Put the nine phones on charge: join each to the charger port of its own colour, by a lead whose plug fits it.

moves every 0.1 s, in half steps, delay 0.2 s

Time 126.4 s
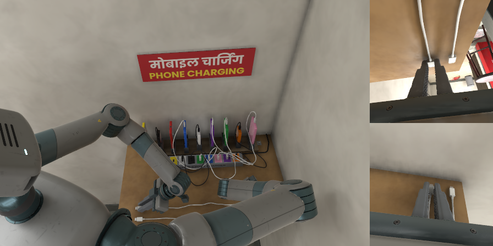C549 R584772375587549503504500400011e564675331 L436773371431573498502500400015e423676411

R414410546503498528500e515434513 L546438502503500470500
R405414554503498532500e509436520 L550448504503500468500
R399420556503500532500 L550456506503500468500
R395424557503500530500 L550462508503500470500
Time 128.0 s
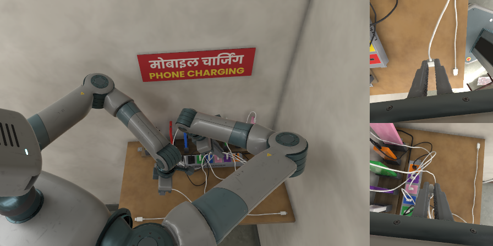C549 R518728409543590507503506400011e554650355 L463750379485599504503505400015e411652426

R369462556503498532500 L518492539503500468500
R367466556503500532500 L516494543504500466500e431502527
R365470558502500534500 L514498549504500466500e425504527
R363476558502500536500 L512502555504500464500
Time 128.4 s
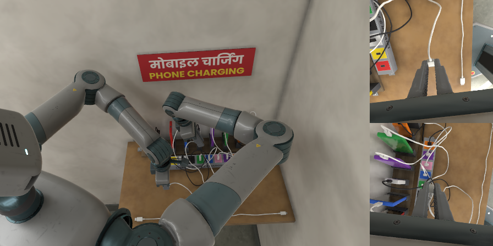C549 R498722419527596508503508400011e546649364 L467749385502600506504506400015e401652430

R363482558502498538500 L509506560502500462500
R361490558502498540500 L507508566502500458500
R363496558502498544500 L505512572502500456500
R367506558502500546500e449542528 L502516578504500454500
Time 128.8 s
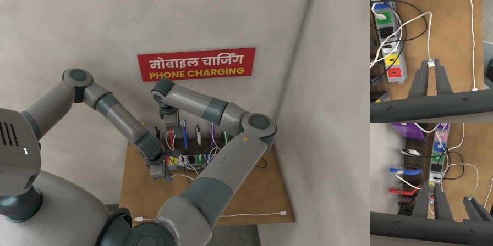C549 R476718428507599509502509400011e536652371 L469750394522597507505506400015e386655434

R375514554502500548500 L500518582504500452500
R390524551502500548500 L500522582504500452500
R404530546502500548500 L498524580504500452500
R424534541502500546500 L499526572504500454500e385568475
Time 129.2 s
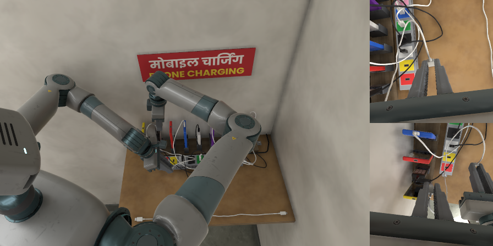C549 R457719437485599509500509400011e530657374 L470752405543590508507506400015e370661435

R442534533502500542500 L497526562504500456500
R461532526502500536500 L498522548502500464500
R473526521501500528500 L496520536501500472500
R485522515501500518500 L499516526501500482500
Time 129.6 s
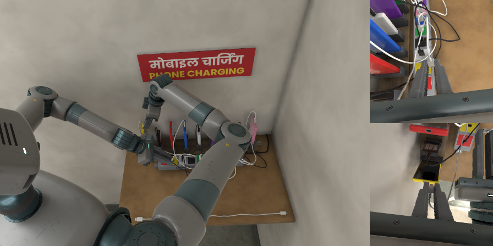C549 R441725445458590509498508400011e525671374 L469757419567574510508506401015e347675430

R491516512 L499514516
L502508510
hold
hold
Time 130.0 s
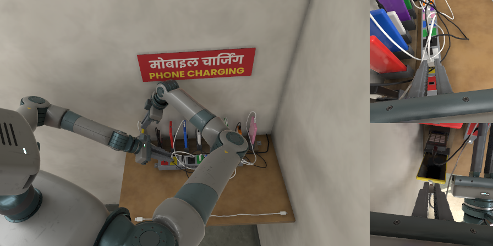C549 R439728448449586509497508400011e523675373 L469760424574567510509505400015e343680428

L500498498
hold
hold
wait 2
R504498496 L504498496
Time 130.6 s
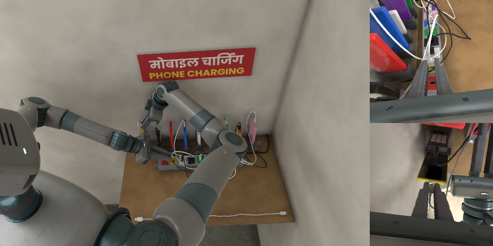C549 R439729448449586509497509400011e523675373 L469760424574567510509505401015e343680428

hold
hold
hold
L500498496
hold
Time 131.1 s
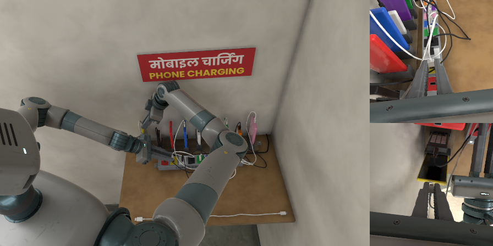C549 R439729448449586509497509400011e523675373 L469760424574567510509505401015e343680428

hold
R500502498498498502500 L500504500500502500500
R500504500494496502500 L500510500498504500500
R500508500 L502514502
R500510500 L502514500
R500516498 L500516498
R502518496 L498518496
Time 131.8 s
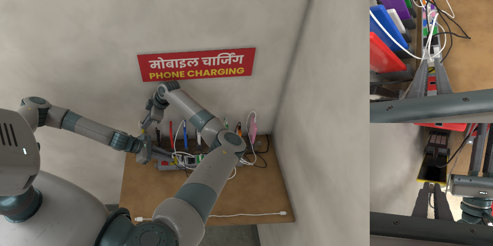C549 R439730449448585506499506400011e521676374 L469762424574567508507504400015e344679428

R502516496
L498512496
hold
hold
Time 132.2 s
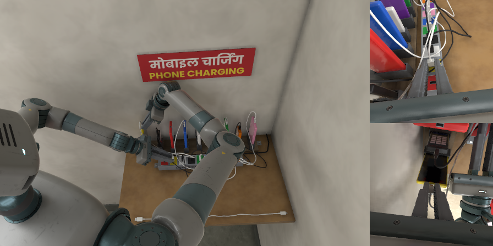C549 R439731449447585506499507400011e521677373 L469763424575566508507505400015e343681427

R502512496
hold
R502512496 L498514498
R502516496 L498520498
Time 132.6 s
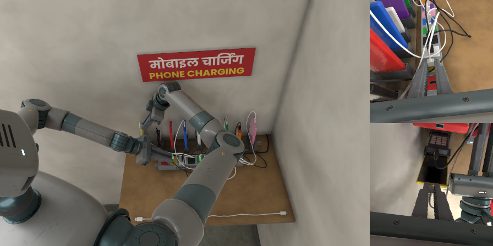C549 R439732449447585506499506400011e521677373 L469763424575565508507505400015e343681427

R502520496 L498526498
R502524496 L496530498
R502524496 L496528498
R502526496
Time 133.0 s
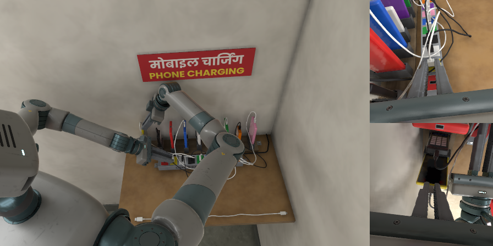C549 R439732449447585506499507400011e521677373 L470764424575565508507505400015e343683426

hold
hold
R502514496 L496514496
R502504496 L498504496
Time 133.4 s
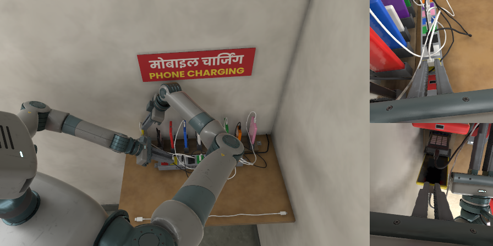C549 R439732449446584507499507400012e521678373 L470765424576565508507505400015e343683426

R502498496 L498498496
R502496496 L498494496
hold
hold
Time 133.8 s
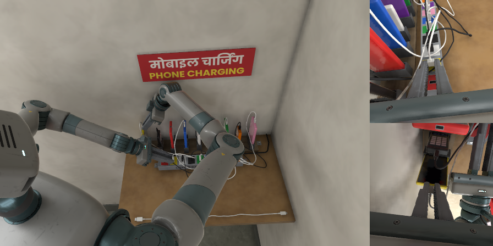C549 R439732449447585505499506400011e521677373 L470765425575566508507504400015e344682427

hold
hold
R498494496
hold
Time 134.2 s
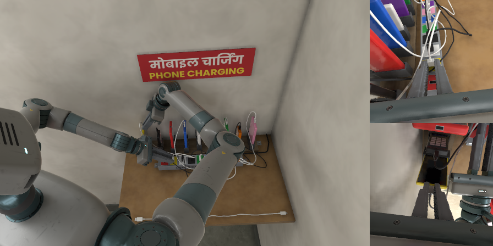C549 R439732449448585505499506400011e521677373 L470764425574567508507504400015e344681427

R498494496
hold
hold
R498498496 L498496496
R498500496500500500517 L498500496500500500517
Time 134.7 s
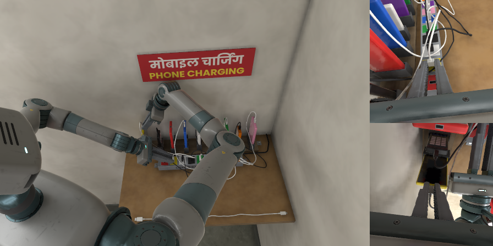C549 R439732449448585506499506400011e521677373 L470764425574567508507504400015e344681427

hold
hold
hold
R502498496 L500498498
R508490490 L496484498
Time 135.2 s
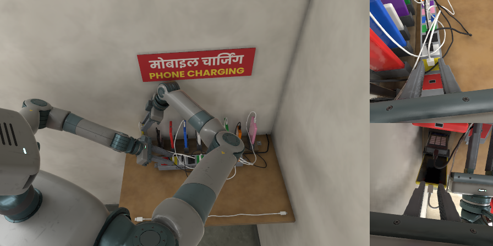C549 R438732448448586506499506400028e521677373 L469765424574567508507504400032e344682427

R515478481 L488468495500500502500
R530462461500500492500e541472488 L476444489500500508500
R543452440501500482500 L465426482499500518500e504402536
R560454421501500468500 L459422468499500532500
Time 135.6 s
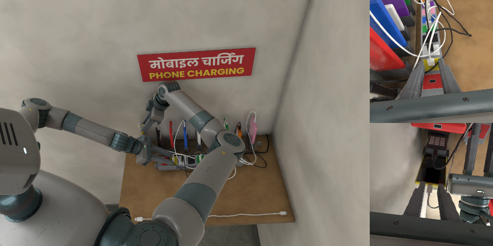C549 R440730447449586506499506400028e524676372 L468762424574567508507504400032e342678428

R574466407500500458500 L456428458498500542500
R597488398498500450500 L454440454498500548500
R615508389494500446500 L452448454498500550500
R633528384492498446500 L450456456496498550500
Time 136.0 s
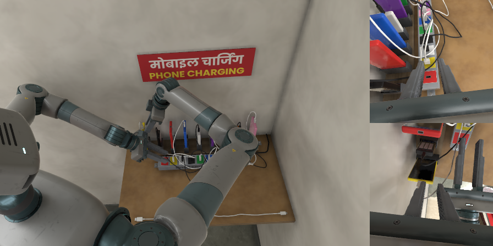C549 R448721437462592509498509400024e534665370 L463751417561579507506505400032e350661435

R627514402496498452500 L457474428492502548500
R630520410496498454500e554466462 L463486424494500546500e606430507
R632524416496498456500 L467492422496500544500
R636528422498500458500 L471498425498500542500
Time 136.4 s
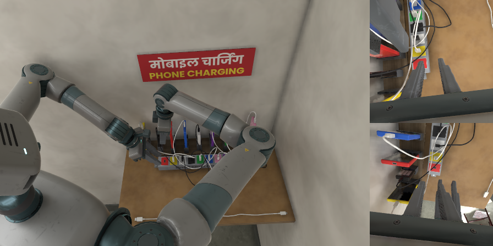C549 R468724420490599507500507400028e544660363 L456745409538592507505505400032e363645438

R636530424498500460500 L473502425498500540500
R635532428498500462500 L475506427498500538500
R633534432498500464500 L475508427498500536500
R633536434498500466500 L477512429496500534500e599498476
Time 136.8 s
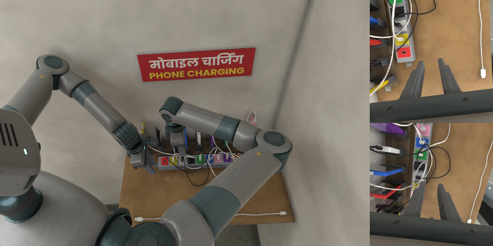C549 R490729408513599506502506400028e553657355 L451745397516599505505504400032e380640437

R631538436498502466500 L477514431496500534500
R631540438500502466500 L479516433497500532500
R631540438500502466500 L477518433499500532500
R631542440499500468500e537504440 L479520435499500532500
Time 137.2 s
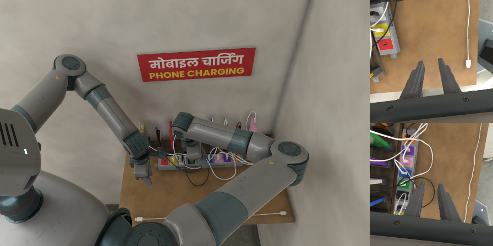C549 R512735397531595505503505400028e561658345 L448747386497600504504504400032e396640433

R629544440497500468500 L479522435497500532500
R629546440497500468500 L481526439497500532500
R627546442497500468500 L481528441497500532500
R625548442497500468500 L481530443499500532500
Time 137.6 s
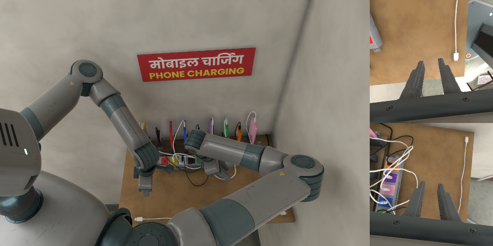C549 R534743388548588505503504400028e567659334 L445751376479598502503503400032e409645427

R625550442500500466500 L480534445499500532500
R623554439500502466500e514522455 L480536451499500532500
R619556439500502464500 L480540455497500532500e546572456
R615558439498502464500 L482544461496500534500e532594455
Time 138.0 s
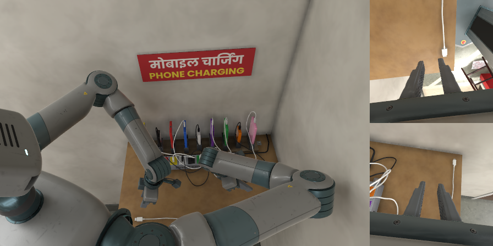C549 R555751378563578504503502400028e570662325 L442756367461592501503502400032e421653420

R609560439498500464500 L482548465496500536500e522610453
R595558442498500466500 L483546473496500534500e514610453
R579552445499500468500 L485542479497500530500e514588455
R554538458499500476500 L489532487499500522500e512560464
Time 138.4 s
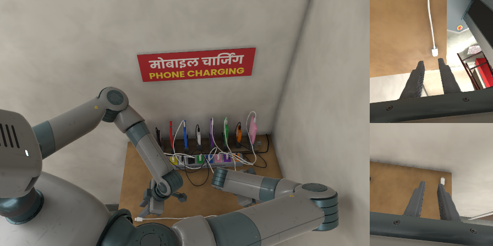C549 R575761369577563502503501400028e571668320 L439763360444583499503501400032e425669413

R533524471501500482500 L490524494499500514500
R515512485 L494512498500500508500
hold
R498500498
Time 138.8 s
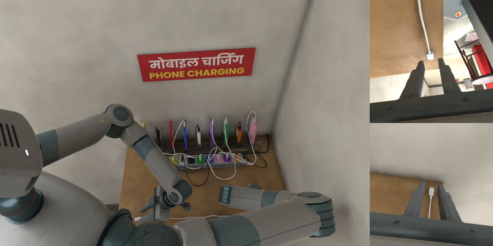C549 R584768362585552502502500400028e569673319 L438769358434575498503500400032e427677408

hold
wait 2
L496500500
R496498502
L494500500
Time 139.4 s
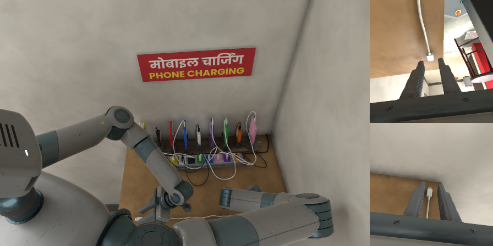C549 R585769362586552502502500400028e569673319 L438769358433574498503500400032e427677408

hold
hold
hold
R502508498500500500491 L494510500502502500491
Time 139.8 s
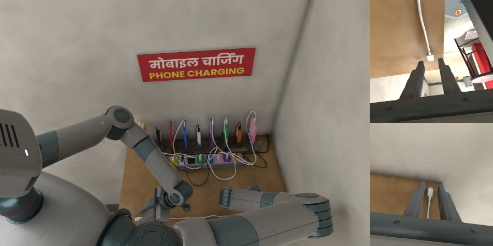C549 R584769362586552502502500400028e569673319 L437769358433574498503500400032e427677408

R506518498 L490522502e488526495
R508526498 L488528499e482538493
R506522498 L490526500e478540495
R502516500 L494518500
R498508498 L496510500
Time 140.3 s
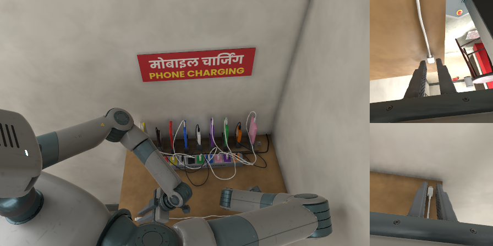C549 R586772362586552502502500400019e568675320 L436773359433574499502500400023e425682407

hold
hold
R498498500500498500481 L498500498500500498477
hold
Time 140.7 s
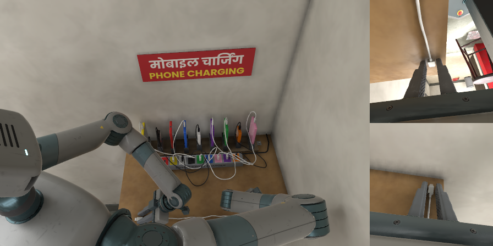C549 R586774362586552502502500400019e568676320 L436774359433574499502500400023e424684407

hold
hold
R498498498
hold
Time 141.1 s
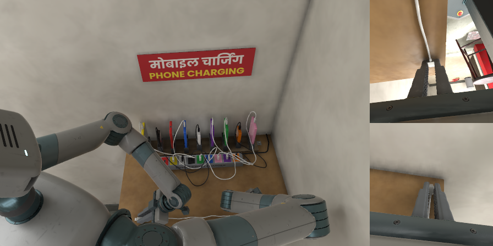C549 R586774362586552503503500400011e568676320 L436774359433574499502500400015e424684407

hold
R496488500498500496500 L500490500500500504500
R490472504498500492500 L504478500500500506500
R471448519500500498500 L514456501500500500500
R450426534502500508500 L526440501502500490500
R430416551503500522500 L536436504503500478500
R415414562503500528500 L542438506503500470500
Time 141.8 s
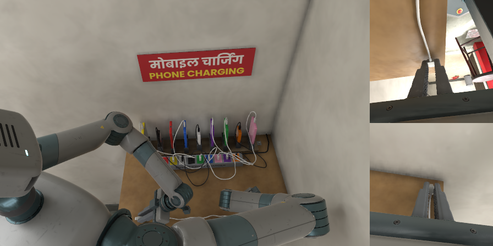C549 R584769364586550503504500400011e568674321 L438771359432573499502500400015e425681407

R403422568503500532500e503450532 L544448508503500468500
R397428571503500532500e496454542 L546454510503500468500
R393432573503498530500 L543462514503500470500
R391436573501498528500 L541466516503500470500
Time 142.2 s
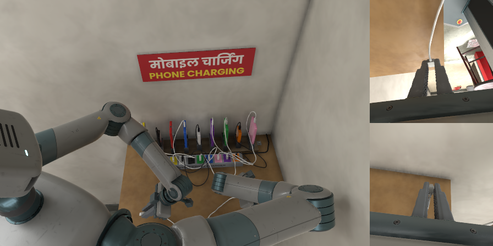C549 R570756373577563504504502400011e570665325 L445761360445583501502502400015e424672413

R387440573501498528500 L537470518501500472500
R385442573501500528500 L535470520501500472500
R383444573503500528500 L531474523501500472500
R383446573503500528500e467478567 L529476527503500472500
